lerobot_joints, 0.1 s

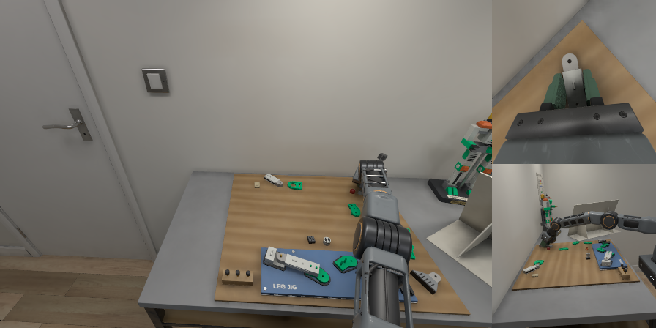R joints 19 72 28 -12 41 -161, 773 -276 31, 55 -34 -77, -53 -85 0, 31. Torso joints 356. Base. Camera 28 173 622, 82 6 -57, 7 -100 0
{"j1.pos": 19.2, "j2.pos": 72.3, "j3.pos": 28.3, "j4.pos": -12.4, "j5.pos": 40.9, "j6.pos": -160.8, "grip.pos": 33, "t1.pos": 356.1, "forward.pos": 0.0, "left.pos": 0.0, "turn_left.pos": 0.0}

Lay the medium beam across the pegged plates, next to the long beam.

{"j1.pos": 19.2, "j2.pos": 72.3, "j3.pos": 28.2, "j4.pos": -12.4, "j5.pos": 40.9, "j6.pos": -160.8, "grip.pos": 0, "t1.pos": 356.1, "forward.pos": 0.0, "left.pos": 0.0, "turn_left.pos": 0.0}
